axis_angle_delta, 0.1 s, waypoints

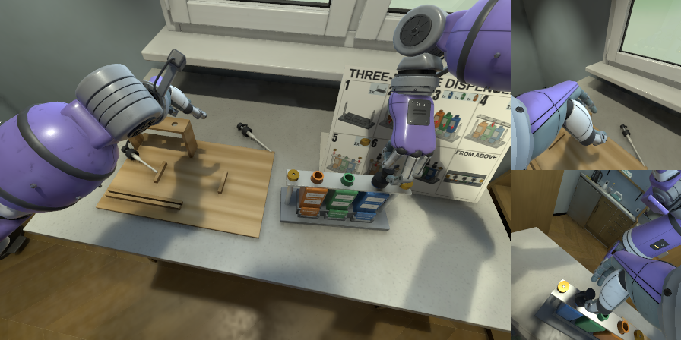R 435 -249 205, 0 1 -100, -100 1 0, 38, tips 15 20 125, 24 73 126, 7 73 125, -10 40 66. L 541 156 244, 44 -44 -78, -71 -70 0, 26, tips 15 -18 125, 15 -75 125, 6 -43 74, -10 -40 66. Base. Head 3 54. Camera 148 4 572, 58 3 -81, 5 -100 0

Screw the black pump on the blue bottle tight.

right position: 0.0 0.0 -1.0; rotation: -0.01 0.00 1.00 30.7; gripper: 3.8; thumb: 0.0 -0.1 0.0; index: 0.0 -0.1 0.0; middle: 0.0 0.0 0.0; ring: 0.0 0.0 0.0
left position: 0.0 0.0 0.0; rotation: 0.66 -0.50 -0.57 0.2; gripper: 2.7; thumb: 0.0 0.0 0.0; index: 0.0 0.1 0.0; middle: 0.0 -0.1 -0.1; ring: 0.0 0.0 0.0
base: 0.0 0.0 0.0
head: -0.1 -0.1
